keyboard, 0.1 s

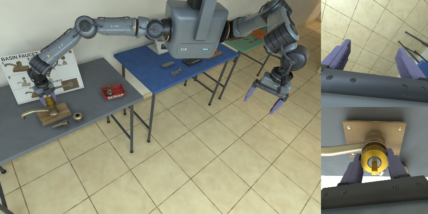R -567 868 833, 0 100 0, 63 0 78, 49. L 447 499 548, -8 100 -2, -85 -6 52, 94. Base. Camera 993, 8 71 70, 99 -11 0

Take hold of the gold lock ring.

R> e12 x10
